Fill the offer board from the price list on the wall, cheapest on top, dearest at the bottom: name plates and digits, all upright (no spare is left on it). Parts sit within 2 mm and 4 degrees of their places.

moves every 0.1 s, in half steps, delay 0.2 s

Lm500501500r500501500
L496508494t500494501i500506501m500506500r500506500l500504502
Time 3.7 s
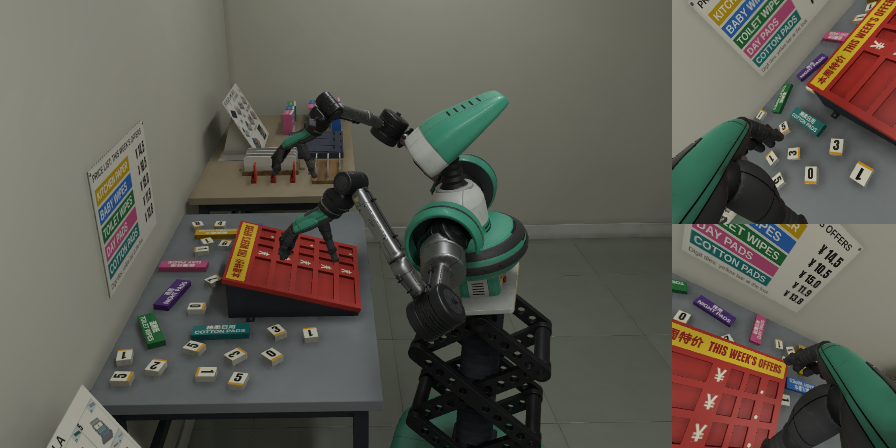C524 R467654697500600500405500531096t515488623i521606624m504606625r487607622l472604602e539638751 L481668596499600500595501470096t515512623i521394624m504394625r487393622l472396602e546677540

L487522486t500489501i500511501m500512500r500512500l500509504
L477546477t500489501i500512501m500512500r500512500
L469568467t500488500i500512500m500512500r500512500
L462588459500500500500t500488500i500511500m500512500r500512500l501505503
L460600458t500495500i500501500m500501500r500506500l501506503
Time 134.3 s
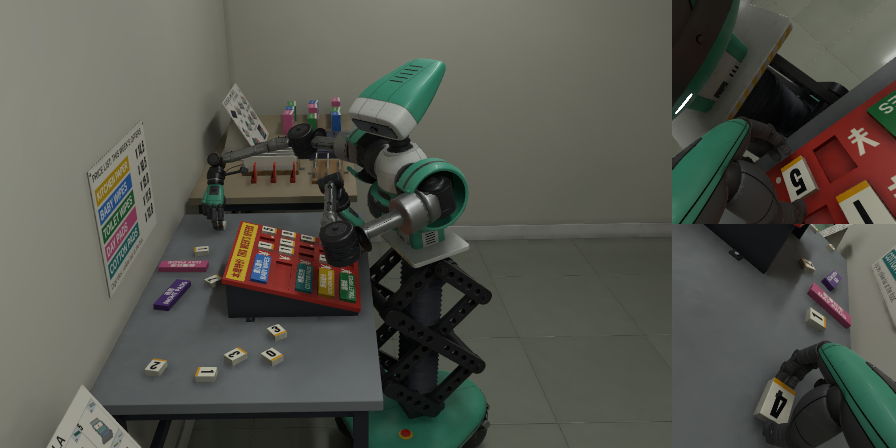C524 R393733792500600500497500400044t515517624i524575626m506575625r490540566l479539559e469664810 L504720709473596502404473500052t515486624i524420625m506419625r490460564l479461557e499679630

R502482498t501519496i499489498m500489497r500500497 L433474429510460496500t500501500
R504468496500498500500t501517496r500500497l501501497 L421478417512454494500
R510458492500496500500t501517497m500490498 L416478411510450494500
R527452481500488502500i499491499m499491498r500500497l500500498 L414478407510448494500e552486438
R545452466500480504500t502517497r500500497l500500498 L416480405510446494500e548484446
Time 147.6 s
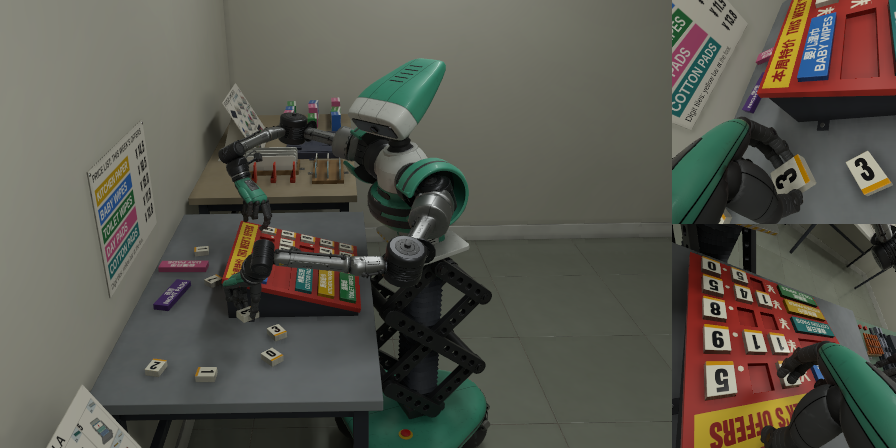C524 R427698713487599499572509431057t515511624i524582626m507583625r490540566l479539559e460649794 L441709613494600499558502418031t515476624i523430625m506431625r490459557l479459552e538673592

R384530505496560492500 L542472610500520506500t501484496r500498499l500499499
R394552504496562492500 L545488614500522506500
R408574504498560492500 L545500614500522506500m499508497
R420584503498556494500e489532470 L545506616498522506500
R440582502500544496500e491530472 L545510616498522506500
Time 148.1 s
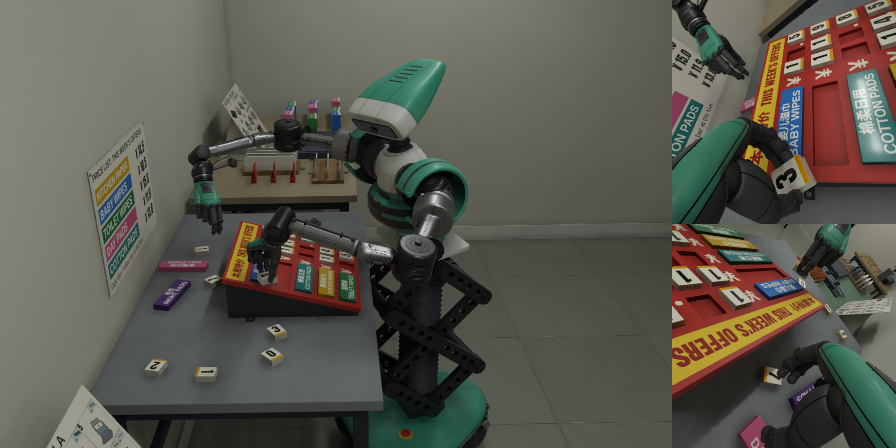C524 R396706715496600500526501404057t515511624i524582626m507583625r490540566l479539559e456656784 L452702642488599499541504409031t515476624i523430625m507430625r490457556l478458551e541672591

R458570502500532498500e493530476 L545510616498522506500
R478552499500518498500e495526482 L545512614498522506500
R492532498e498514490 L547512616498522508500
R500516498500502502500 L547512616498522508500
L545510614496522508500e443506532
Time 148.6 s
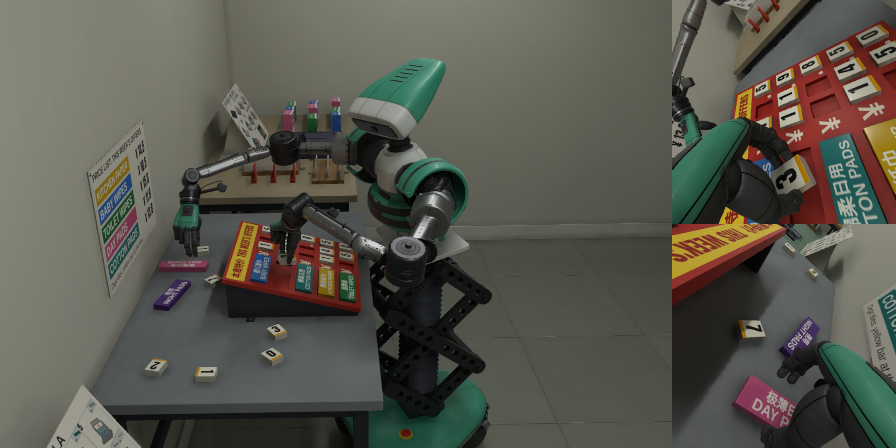C524 R384723716501600500496500400057t515511624i524582626m507583625r490540566l479539559e454662778 L463705673482598499522503402031t515476624i523430625m506431625r490457556l478458550e533675594

L542512608496520506500e439504538
L538514601496518506500e440508542
L529518581498516504500e451512538
L520520557500512504500
R500498498 L509518530
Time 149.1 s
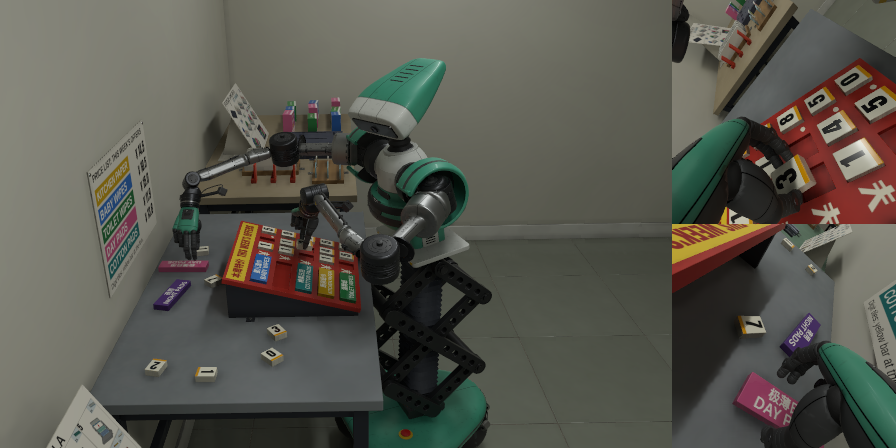C524 R384724716500600500496500400057t515511624i524582626m507583625r490540566l479539559e454662779 L474709702476597499504500400031t515476624i523430625m506431625r490457556l478458550e518677604

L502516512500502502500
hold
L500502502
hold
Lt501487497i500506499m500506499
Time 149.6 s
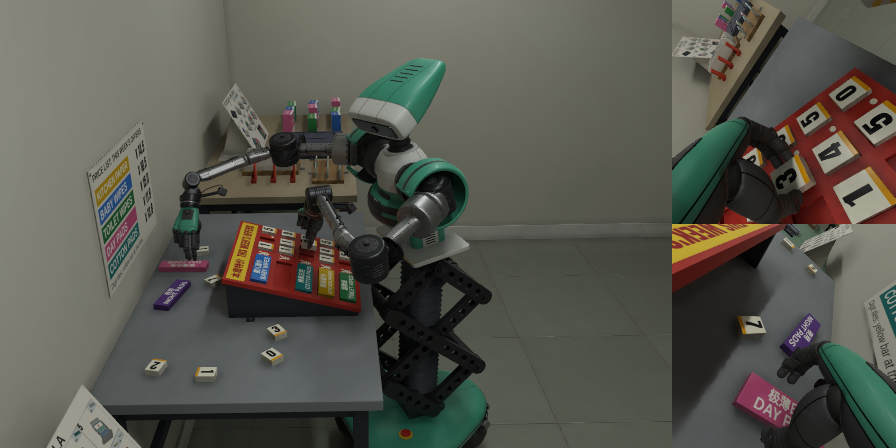C524 R384724716500600500496500400057t515511624i524582626m507583625r490540566l479539559e454662779 L475713708474597500500500400031t515476624i523430625m506431625r490457556l478458550e515679607

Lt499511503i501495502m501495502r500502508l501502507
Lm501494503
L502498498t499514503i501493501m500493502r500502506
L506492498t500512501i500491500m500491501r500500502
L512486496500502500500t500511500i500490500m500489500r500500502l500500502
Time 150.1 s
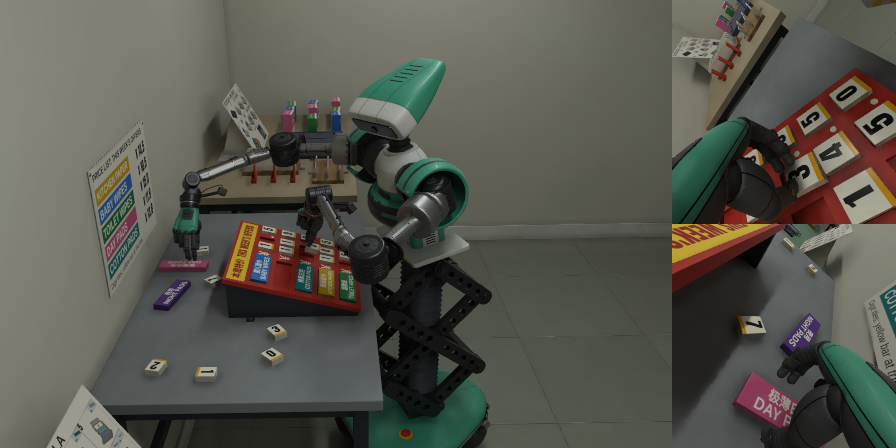C524 R384724716500600500496500400057t515511624i524582626m507583625r490540566l479539559e454662779 L475713708474597500500500400023t515471624i523433625m507433625r490459563l479460557e516679607

L522480491498504500500t500509500
L529478487498504502500m500496500r500500502
L529484485498504502500r500501501l500501501
L524492487498504502500r500501501
L514502493
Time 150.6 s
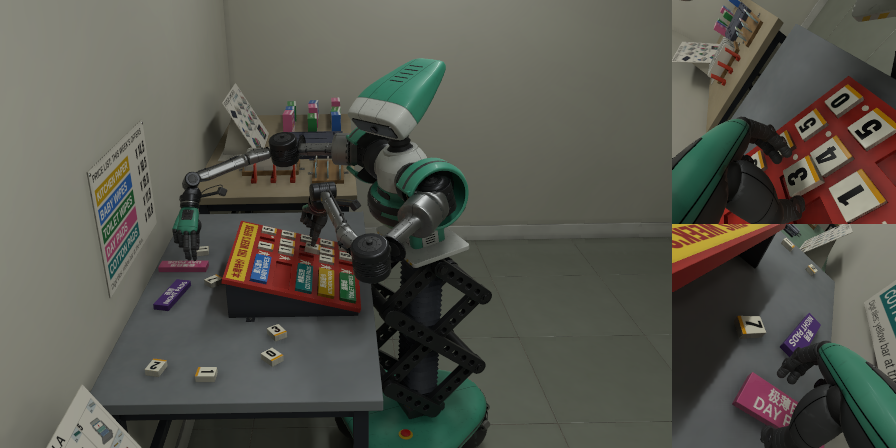C524 R384724716500600500496500400057t515511624i524582626m507583625r490540566l479539559e454662779 L480709706473596500497499400046t515484624i524423625m506422625r490459565l479460559e518677604

L506506498498502500500
hold
L500502500
hold
hold
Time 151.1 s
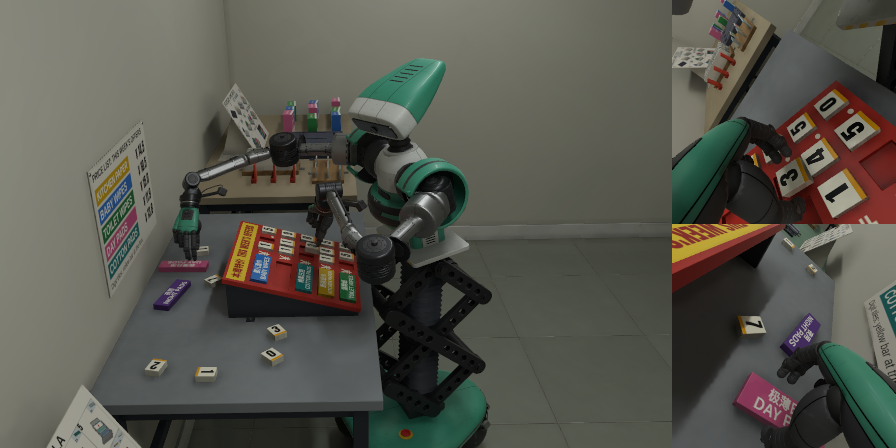C524 R384724716500600500496500400057t515511624i524582626m507583625r490540566l479539559e454662779 L483709704472596499495498400047t515484624i524423625m506422625r490460566l479461560e519677603

L486508511
L475518521502500498500
L475526519
L484528511t500497500i500502500m500503500
L492522502t500492500i500508500m500505500
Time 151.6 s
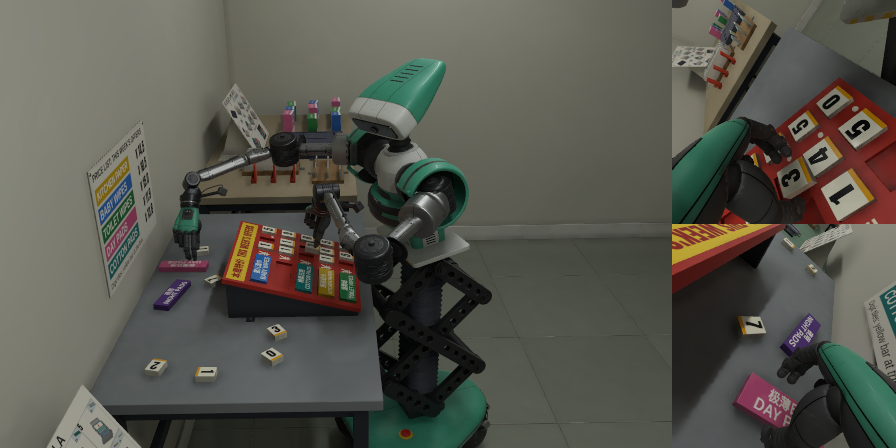C524 R384724716500600500496500400057t515511624i524582626m507583625r490540566l479539559e454662779 L479712707473596500495498400047t515484624i524423625m506422625r490460566l479461560e517679606

L496514500t500490500i500504500m500505500
Lt500496500i500504500m500505500
L500502500t500497500i500504500m500505500
Li500502500m500502500
Lt501490498i500504499m500503498r500499498l500500498
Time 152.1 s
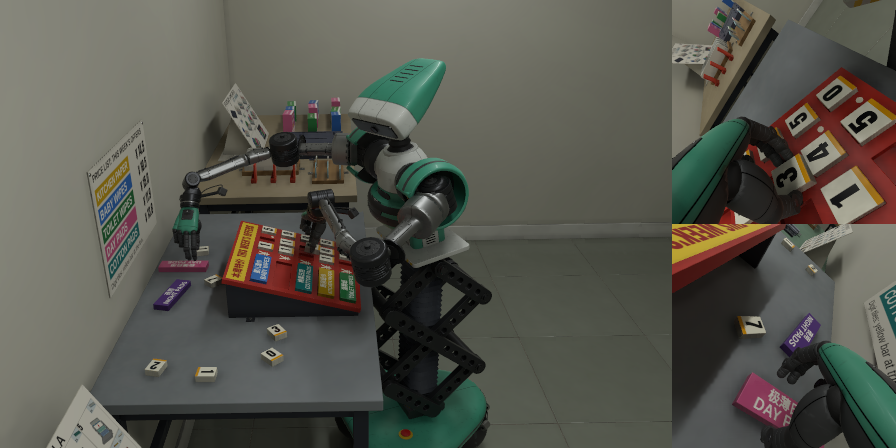C524 R384724716500600500496500400057t515511624i524582626m507583625r490540566l479539559e454662779 L477716708473596500495498400034t515477624i524428625m506428626r490460566l479461560e517681607

Lt502483495i499506498m500506497r500500497l501500497
Lt502482495i499507498m500507497
L502494500t501483496i499509499m499509498r500500497l501499497
L504484500i499510498r500500497
L504476500l500500498
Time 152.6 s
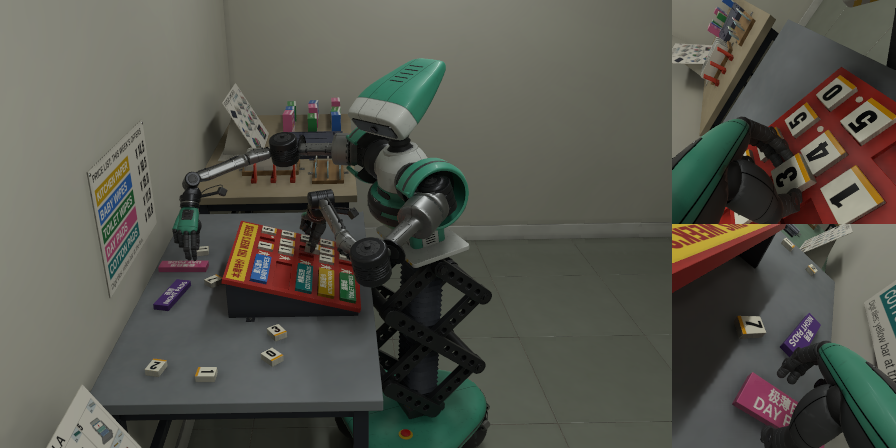C524 R384724716500600500496500400057t515511624i524582626m507583625r490540566l479539559e454662779 L477716707473596500495498400031t515475623i524429625m507429625r490460563l479461557e517681607

L500474500502498500500r500500497l500500498
L492482500502494498500
L486494501502494498500i499508498r500499497l500499498
L488504500502496498500
L492508500500498500500
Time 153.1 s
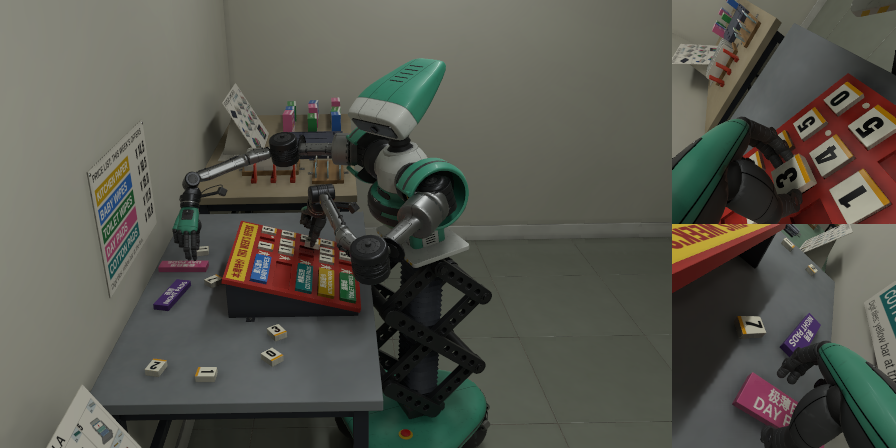C524 R384724716500600500496500400057t515511624i524582626m507583625r490540566l479539559e454662779 L477712707474597500498500400031t515476624i524430625m506430625r490460559l479460554e516679607

L496506500500498500500r499499498l500499498
hold
hold
Lr500498499
L500500502
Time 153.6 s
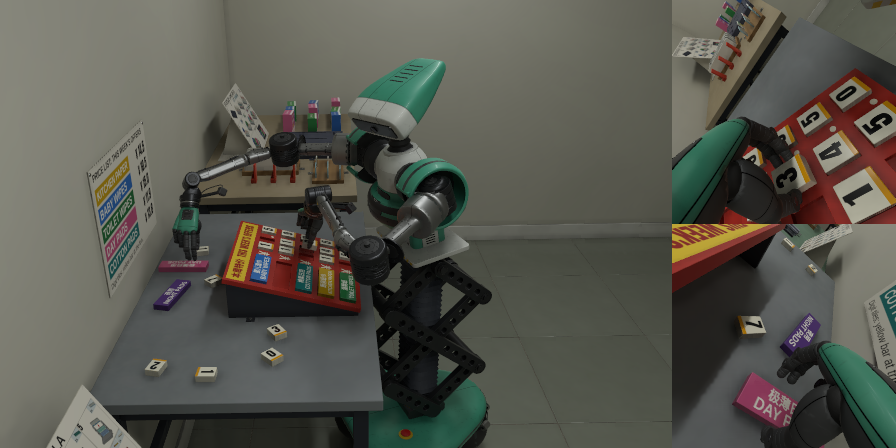C524 R384724716500600500496500400057t515511624i524582626m507583625r490540566l479539559e454662779 L475713708475597500500500400031t515476624i523430625m506430625r490458556l478459551e516680607

L498504504500500502500
L496508506
L494510506
L492508504
L494508504
L496508502
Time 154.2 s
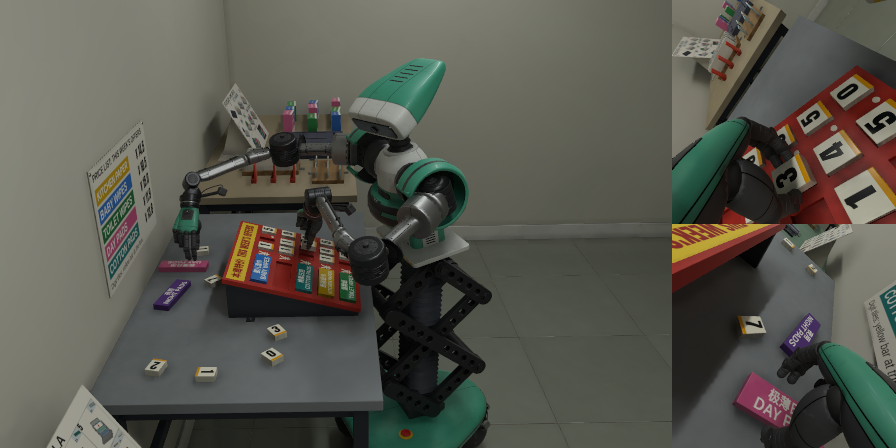C524 R384724716500600500496500400057t515511624i524582626m507583625r490540566l479539559e454662779 L474715709474596500500500400031t515476624i523430625m506430625r490457556l478459551e515681608

L496510500
L498510500
L500506500
hold
hold
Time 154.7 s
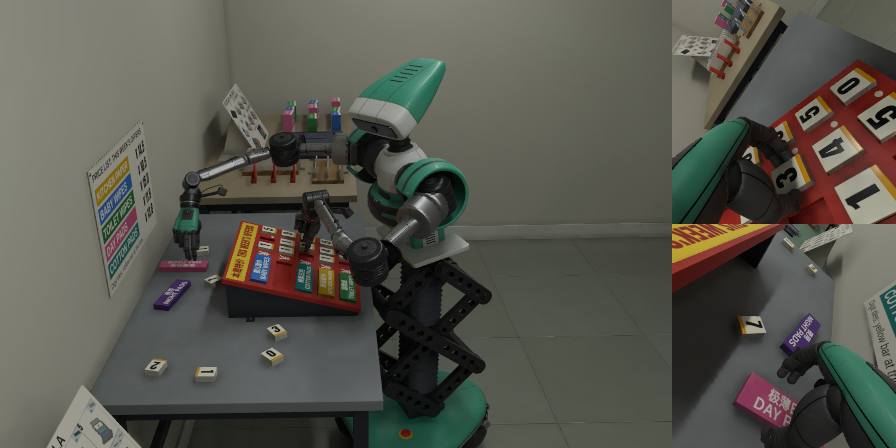C524 R384724716500600500496500400057t515511624i524582626m507583625r490540566l479539559e454662779 L473717709474597500500500400031t515476624i523430625m506430625r490457556l478459551e515682609

R492514494 Lt500491498i500504499m500504499
R482530489 Lt500501500i500501500m500501500
R484538491 L500500498i500499500m500499500
R492534494t500503500i500498500m500497500 L500498498t500501500i500498500m500498500
R498526500t500505500i500495500m500492500 L502494500t500501500i500497500m500497500
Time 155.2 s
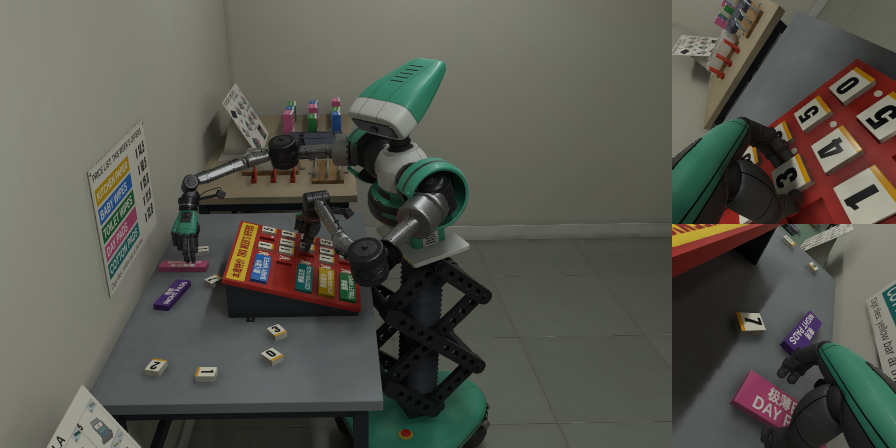C524 R382728715500600500496500400057t515511624i524582626m507583625r490540566l479539559e453666773 L473717709474596500500500400033t515477624i524429625m506429625r490457556l478459551e515682608

R500516500m500490500 L502490500t500503500i500497500m500497500
Rt500504500i500495500m500495500 L504488500t500503500
Rt500504500i500494500m500496500 L504486500t500503500m500498500r500501502l501502502
Rt501500500i500499500m499500500 L504482498i500499500r500502506l500502505e498486496
Rt501507499i499497499m499496499r500500499l500500499 L504480494t500503500i500498500m500498500r500502504
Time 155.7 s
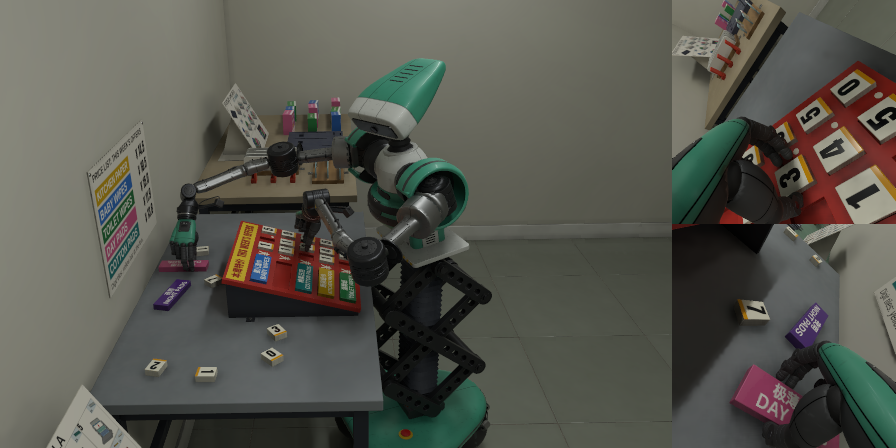C524 R381733714500600500496500400046t515515624i524577626m507575625r490540566l479539559e453668771 L474715709474596500499500400040t515480624i524425625m506425625r490457556l478459551e515681608

Rt501514498i499495499m499493498r500500497l501500497 L497476480502494500500t500508500i500492500m500493500r500503504
Rt501518497i499492499m500491498 L488472460504486498500r500501505l501500502
R502492500m500491498r500500497 L475476431506478496500
R502482500t500518496i499490498m500489497r500500497l501500498 L462480405508470494500l501500502
R502468498l500500498 L456484390508464494500r500500502l500500502
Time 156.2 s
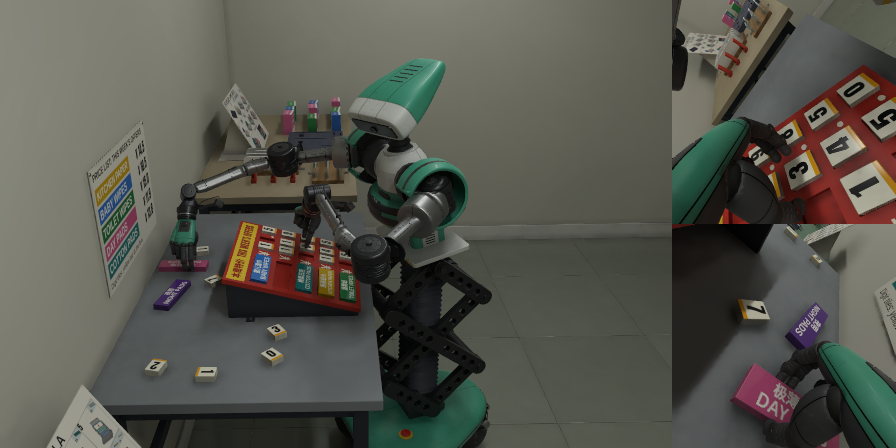C524 R381733714500600500496500400041t515518624i523574625m506574625r490540563l479539557e453668772 L472709703474597500506502400054t515488624i524418625m506418626r490460563l478461556e520677602

R506454494500504500500t500517497i500491498r500500497l500500498 L451486384508462494500
R518436487500510502500i500492499m500490498r500500497l500500498e504456542 L449488382508460492500r500500501l500500502
R529422481500514502500t501517497i500493499m500491498l500501498e510442554 L449488382508460492500
R545412472500522502500t501516497r500501498l500501498 L449486382506460494500e543480480
R555408462500528504500t500515498i499494499m500492498l500501498 L449486382504460494500e535480485
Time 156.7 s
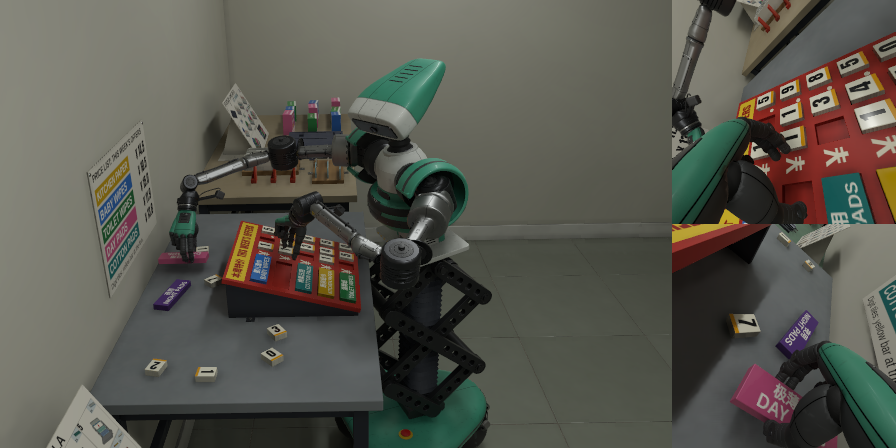C524 R384722712499600500491500400041t515517624i524573625m506573625r491540559l479539554e454659780 L460705673481598501540509409056t515489624i524417625m506418626r490460566l478461559e538675592

R564408455498534506500t500514498r499501498 L449486380504460494500e526484489
R572420449498538506500t500513498i499495499l500501499 L451492382506462492500e518490493
R582440443496542504500t501512498m500493498r499501499 L449494382504462492500
R588458436496544506500r500502499 L449498382502460494500
R590484438496546506500i500496499e517440483 L454508392502462494500
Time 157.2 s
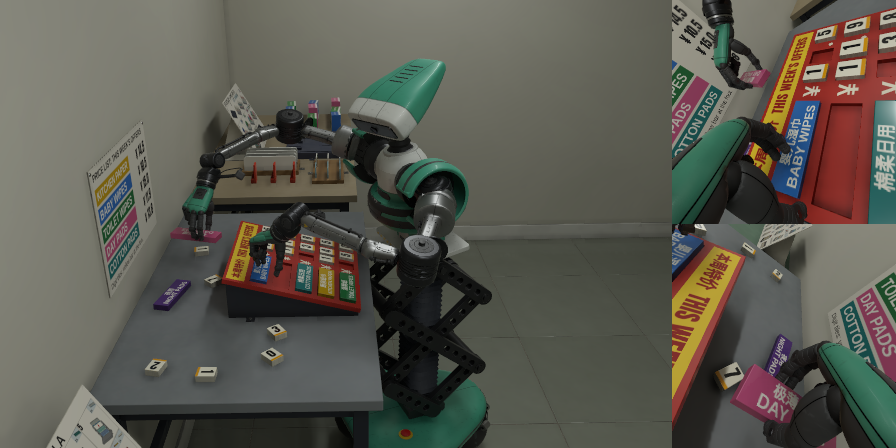C524 R399699701493600500462498408041t514517624i524573625m507573626r490541557l478541551e461639790 L447702641487599501570510429057t515489624i524417625m506418626r490460566l478461560e544671590

R588494438496546506500e503472476 L458516400502466496500
R590502436494548504500i500495499e492486458 L456526400502466496500
R593504432492552506500t500513498m499492498 L454534394500464494500
R599508428492554508500t500514498 L452540390500462494500
R601512426490554508500 L451542388500462494500
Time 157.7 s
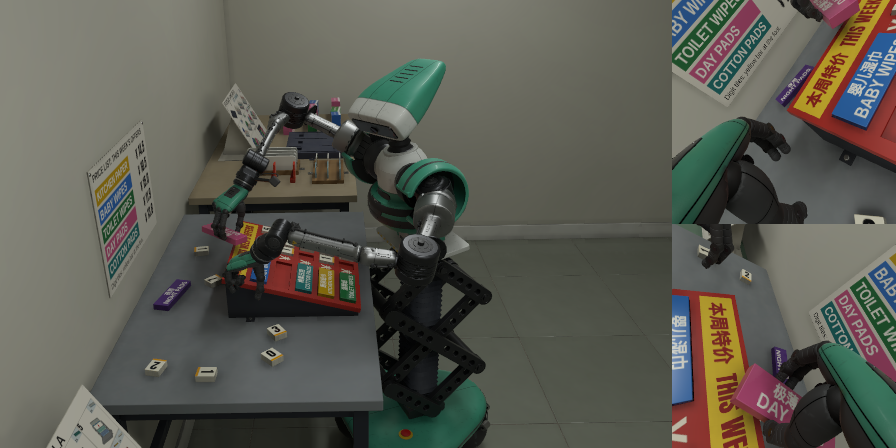C524 R422696685487599500427491432041t515517624i524573625m507573626r490543556l478541551e462629780 L435706612493600501590507457057t515489624i524417625m506418626r490460566l478461560e540672591

R601518426490554508500e504480360 L454544390500462494500e453500520
R599524430490552508500e518490347 L454544396498464494500
R593528434490550506500e526508351 L460542412496470496500
R586532439490546506500e529528365 L471544435496478498500
R566532451492536506500e520550393 L480538461496486500500
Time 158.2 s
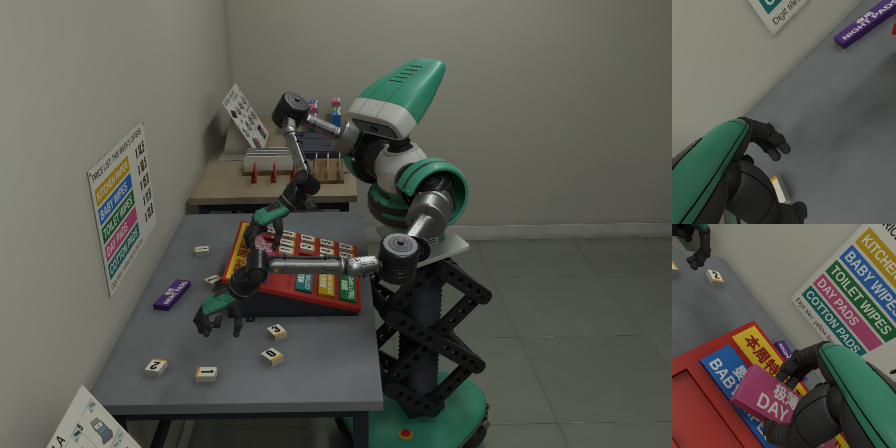C524 R448701665478598500406479475041t515517624i524573625m506573626r490543556l478541551e464625744 L423717583499600501599501489057t515489624i524417625m506418626r490460566l478461560e527673597

R545532468494524504500e505560432 L489528484498494500500
R521528483496514500500e497552464 L496516498498498500500
R506520494498506500500e491536486 L498504502
R500512500
hold
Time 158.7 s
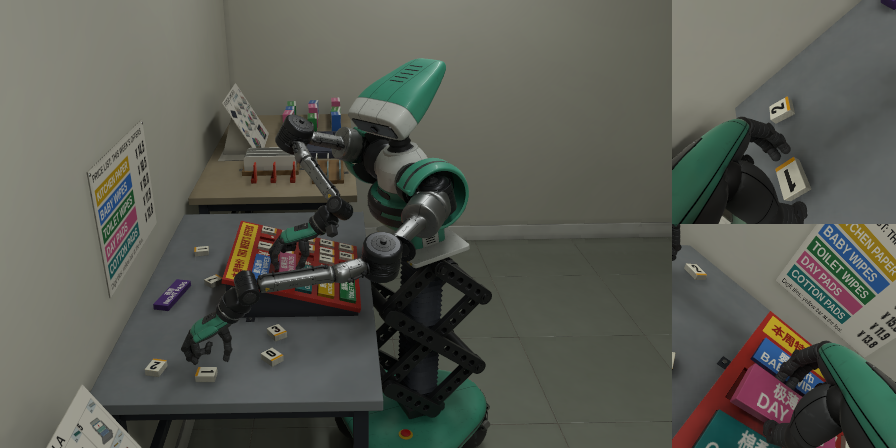C524 R460709656474597500403474500041t515517624i524573625m506573626r490543556l478541551e466638728 L419724575500600500600500498057t515489624i524417625m506418626r490460566l478461560e523674600

hold
R498500500
R494500496506504502500e500516492
R490500494512508504500e499532484
R490504496e498532488
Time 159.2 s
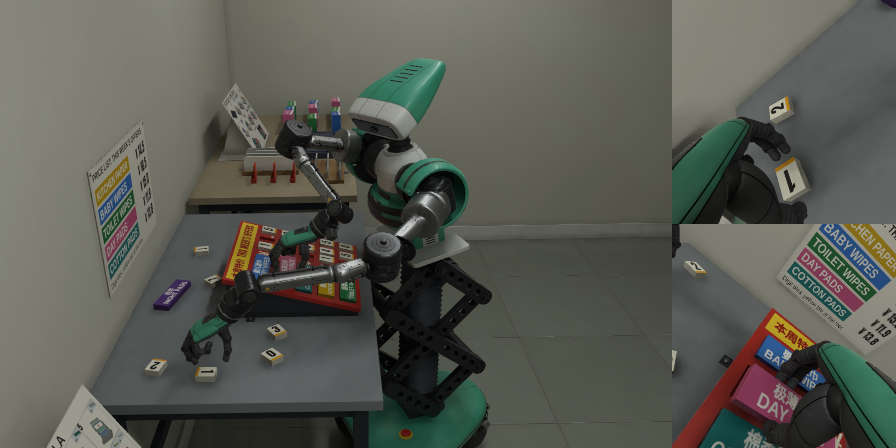C524 R460710655474596502404474501041t515517624i524573625m506573626r490543556l478541551e465640727 L419724575500600500600500498057t515489624i524417625m506418626r490460566l478461560e523674600

R492506498e494524498
R492506502e492520504
R492508502e492520504
R494506502500500500500e494516504
R496508500e494522502
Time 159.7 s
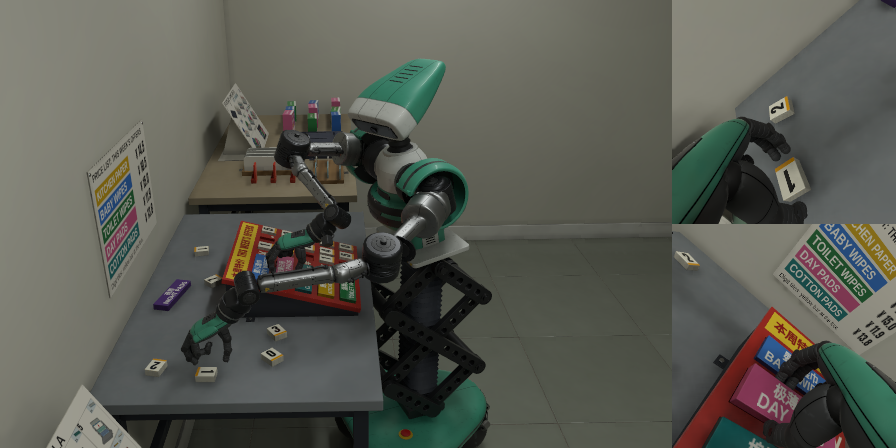C524 R457711655473596506404473502041t515517624i524573625m506573626r490543556l478541551e464646726 L419724575500600500600500498057t515489624i524417625m506418626r490460566l478461560e523674600

R496506500e494520504
R498508500e494520504
hold
R500502500
hold
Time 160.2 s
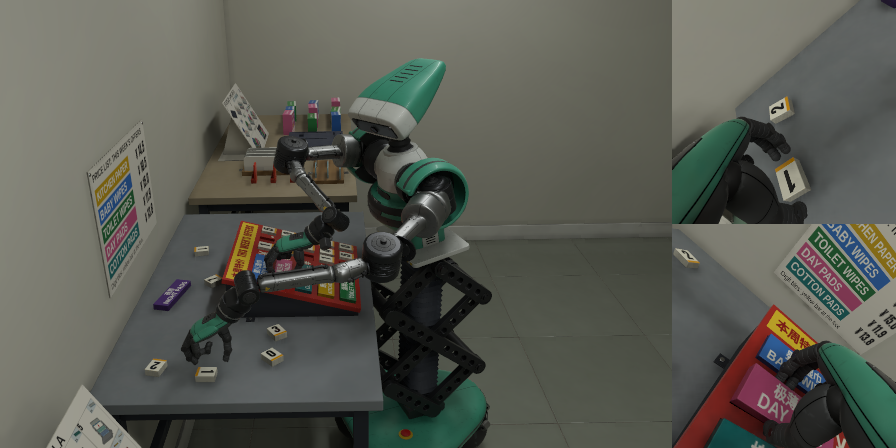C524 R457713655473596506404473502041t514517624i524573625m506573626r490543556l478541551e463651727 L419724575500600500600500498057t515489624i524417625m506418626r490460566l478461560e523674600

hold
Re498508502 L500500500
R500500502
R500502502e494518506
R500502502t500510499i499496500m500494498e496522502
Rt500503500i500499500m500498500e496520502
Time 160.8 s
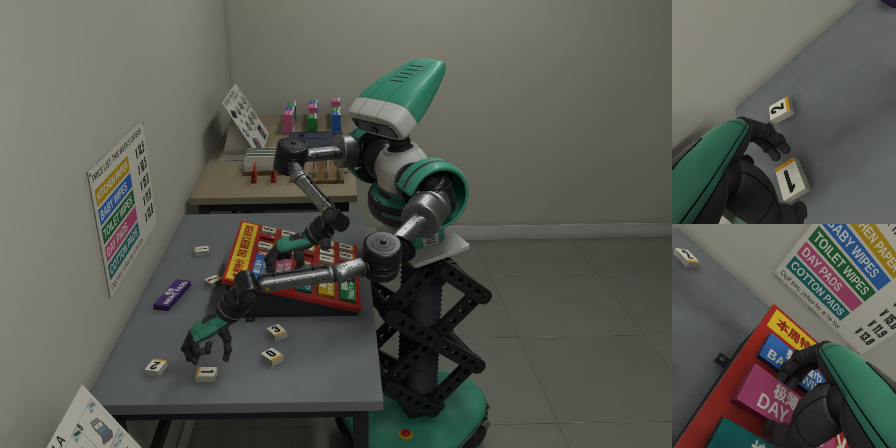C524 R457713655473596507404473502041t515517624i524573625m506573626r490543556l478541551e462653728 L419724575500600500600500498057t515489624i524417625m506418626r490460566l478461560e523674600

R502500502t500499500i500501500m500501500
Rt500499500i500502500m500502500e498518502
R502498500t500498500i500502500m500502500
Rt500498500i500502500m500502500
Rm500502500
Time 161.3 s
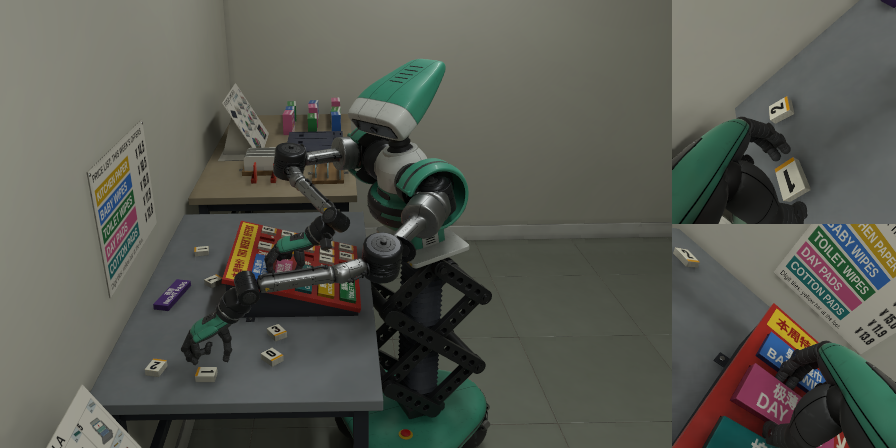C524 R457714656473596507404473502045t515515624i524575625m506575626r490543556l478541551e461657728 L419724575500600500600500498057t515489624i524417625m506418626r490460566l478461560e523674600

hold
hold
R502496500e498512502 L491508486
R502492500e498518502 L483520477500502500500
R502488500e498514502 L485526483
R502486500i500501500m500502500r500499501l500499501e500508500 L494524492t500497500i500503500m500503500
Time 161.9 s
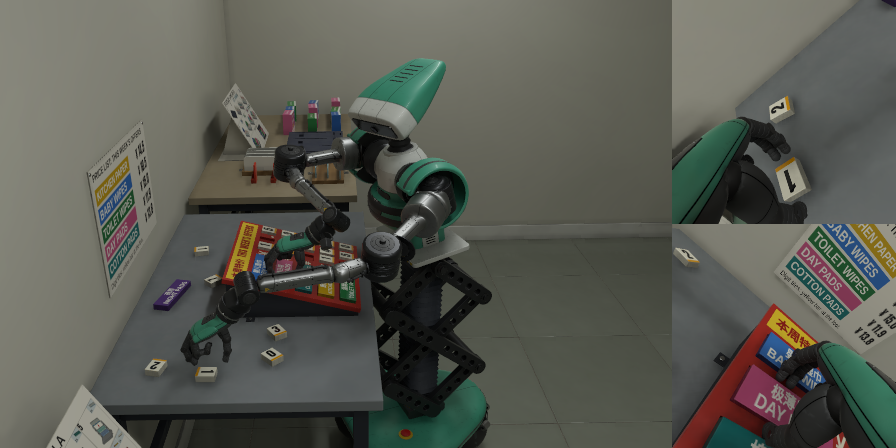C524 R457713656473596507404473502047t515514624i524577625m506577626r490543556l478541551e461659728 L418726573500600500600500498057t515489624i524417625m506418626r490460566l478461560e518674603

R504482502t500501500r500497503l500499504e500502500 L500520498t500495500i500505500m500505500
R502478502t500499500i500503500m500503500r500498506l500499503e498492504 L500512498t500495500i500505500m500505500
R490472510t500497500i500505500m500504500r500499504l501499506e494474512 L500508500t500495500i500505500m500505500
R471466523500498498500r500500503e487454531 Lt500496500i500505500m500505500
R446466540500496496500r500500502l501499504e480436557 Lt500496500i500505500
